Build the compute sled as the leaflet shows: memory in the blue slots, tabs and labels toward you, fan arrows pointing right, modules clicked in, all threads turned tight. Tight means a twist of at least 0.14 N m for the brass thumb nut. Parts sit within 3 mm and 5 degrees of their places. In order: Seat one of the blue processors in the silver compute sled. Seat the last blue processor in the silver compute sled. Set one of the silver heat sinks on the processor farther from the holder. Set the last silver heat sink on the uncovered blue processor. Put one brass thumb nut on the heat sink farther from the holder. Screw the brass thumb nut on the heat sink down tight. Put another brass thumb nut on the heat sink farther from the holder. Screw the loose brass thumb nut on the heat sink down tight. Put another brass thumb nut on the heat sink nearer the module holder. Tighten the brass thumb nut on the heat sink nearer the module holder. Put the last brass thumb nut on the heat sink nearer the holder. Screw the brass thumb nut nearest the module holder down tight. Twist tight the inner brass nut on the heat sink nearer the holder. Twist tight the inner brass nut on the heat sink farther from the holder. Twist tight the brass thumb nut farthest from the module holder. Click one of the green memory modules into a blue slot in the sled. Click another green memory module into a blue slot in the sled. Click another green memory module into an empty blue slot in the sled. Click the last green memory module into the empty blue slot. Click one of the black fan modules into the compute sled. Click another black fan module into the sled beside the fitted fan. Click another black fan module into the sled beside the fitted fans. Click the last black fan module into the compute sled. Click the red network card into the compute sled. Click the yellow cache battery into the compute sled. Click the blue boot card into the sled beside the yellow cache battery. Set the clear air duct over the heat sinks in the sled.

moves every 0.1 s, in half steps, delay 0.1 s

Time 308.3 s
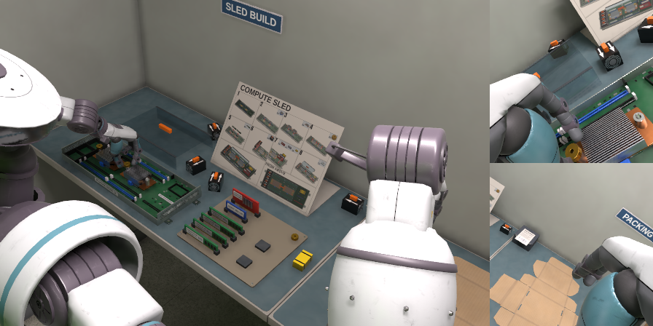C537 R565651402500600499567501574119t521486652i530630654m506630655e527677306 L409768603500600501433501426009t512462653i532421655m509444592e289667554

Lt507496499i495504499
Lt503489498i499511498
Lt502487497i501513497
Lt499489498
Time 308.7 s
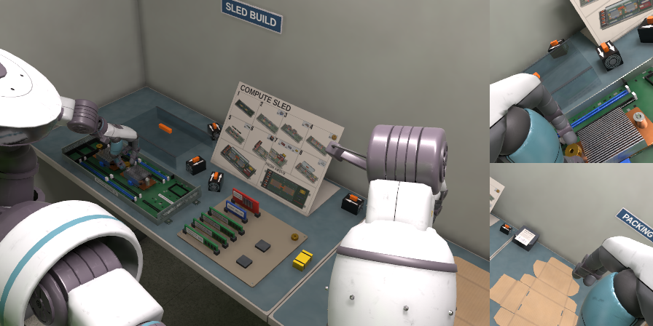C537 R565651402500600499567501574119t521486652i530630654m506630655e527677306 L409768603500600501433501426006t522460652i524424655m509444592e289667554

Lt498490497i503511497
Lt497489498i504511497
Lt496488498i505512497
Lt495487498i505512497
Lt495486498i505513497
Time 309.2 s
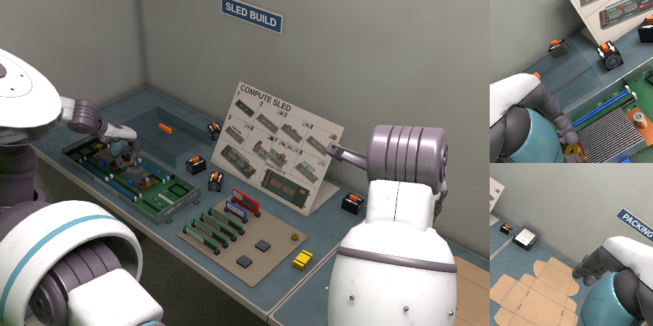C537 R565651402500600499567501574119t521486652i530630654m506630655e527677306 L409768603500600501433501426005t520459653i527424655m509444592e289667554

Lt495485497i504514497
Lt495484497
Li501515496
Lt494501500i504503499
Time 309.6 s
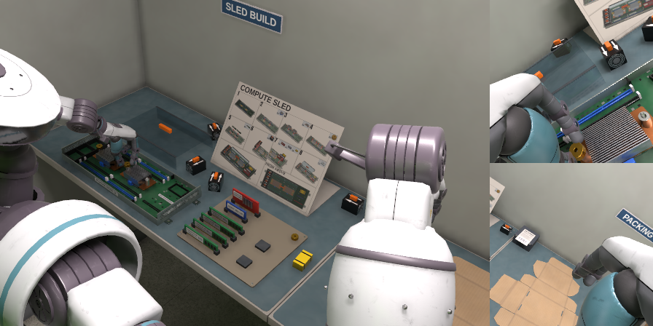C537 R565651403500600499567501574119t521486652i530630654m506630655e527677306 L408768604500600501434501425000t509453653i535428656m509444592e289667554

Lt495503500i505498500
Lt497504500i504496500
Lt503507500i499493500
L499500502t510509500i492491500
